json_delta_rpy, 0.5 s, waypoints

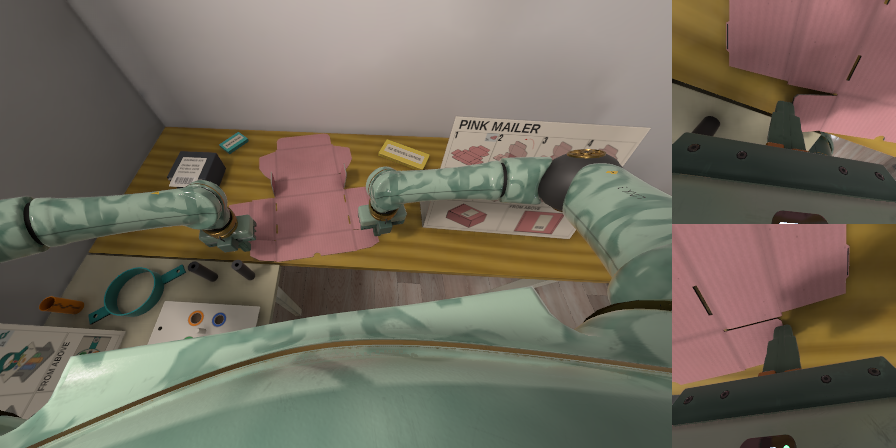R 388 -167 795, 0 -6 -100, 0 -100 6, 0. L 382 200 817, 0 -5 -100, 1 -100 5, 0. Base. Head -8 62. Camera 119 -8 1379, 47 -7 -88, -14 -99 0

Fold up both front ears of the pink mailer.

{"right": {"position": {"x": 0.1, "y": 0.9, "z": -7.1}, "rotation": {"roll": 0.5, "pitch": -0.1, "yaw": -0.5}}, "left": {"position": {"x": 1.5, "y": -58.4, "z": 28.2}, "rotation": {"roll": -13.8, "pitch": 0.0, "yaw": 0.1}}, "base": {"forward": 0.0, "left": -0.2, "turn_left": -0.1}, "head": {"pan": 0.0, "tilt": -0.3}}
